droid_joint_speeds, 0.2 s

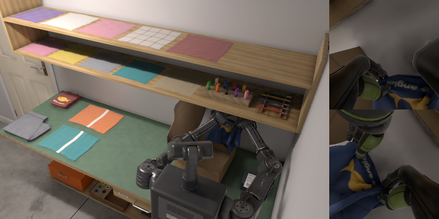R joints 89 14 -75 57 56 -48 16, 739 -37 290, 40 -1 -91, 80 50 35, 2, tips 16 40 123, 21 58 125, 4 58 125, -12 53 122, -28 55 109. L joints 75 0 -43 58 -1 -82 68, 737 79 295, 42 -2 -91, -78 -53 -35, 5, tips 16 -39 123, 21 -59 125, 4 -59 125, -13 -54 121, -28 -55 109. Torso joints 441. Base. Camera -698 -260 1384, 72 38 -58, 46 -89 0

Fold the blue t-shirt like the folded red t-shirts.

[0.00, 0.00, 0.00, 0.00, 0.00, 0.00, 0.00, 1.00, 0.000, 0.000, 0.000, 0.000, 0.000, 0.000, 0.000, 0.000, 0.000, 0.000, 0.000, 0.000, 0.000, 0.000, 0.000, 0.00, 0.00, 0.00, 0.00, 0.00, 0.00, 0.00, 1.00, 0.000, 0.000, 0.000, 0.000, 0.000, 0.000, 0.000, 0.000, 0.000, 0.000, 0.000, 0.000, 0.000, 0.000, 0.000, 0.000, 0.000, 0.000, 0.00]
